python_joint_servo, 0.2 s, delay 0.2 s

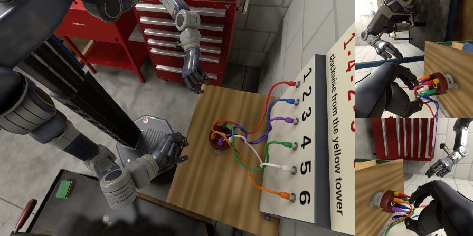R joints 32 20 -15 111 -115 103 68, 458 -153 1033, 70 25 -67, -34 94 0, 28, tips 15 25 124, 24 68 125, 7 68 125, -10 41 66, -21 39 60. L joints 70 77 -101 114 -75 33 80, 457 109 1034, 70 -26 -66, 34 94 0, 27, tips 15 -26 124, 24 -68 125, 6 -68 125, -10 -40 66, -22 -39 59. Torso joints 644. Base. Camera 546 -274 1586, -24 37 -90, 95 30 -13
right.servo_j([0.560, 0.347, -0.255, 1.935, -2.006, 1.796, 1.180])
right.gripper.move(0.028)
right.move_thumb(0.015, 0.025, 0.124)
right.move_index(0.024, 0.068, 0.125)
right.move_middle(0.007, 0.068, 0.125)
right.move_ring(-0.010, 0.041, 0.066)
right.move_little(-0.021, 0.039, 0.060)
left.servo_j([1.220, 1.346, -1.760, 1.985, -1.302, 0.577, 1.399])
left.gripper.move(0.027)
left.move_thumb(0.015, -0.026, 0.124)
left.move_index(0.024, -0.068, 0.125)
left.move_middle(0.006, -0.068, 0.125)
left.move_ring(-0.010, -0.040, 0.066)
left.move_little(-0.022, -0.039, 0.059)
torso.move(0.644)
base.move(0.000, 0.000, 0.000)

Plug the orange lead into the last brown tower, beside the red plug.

finish()
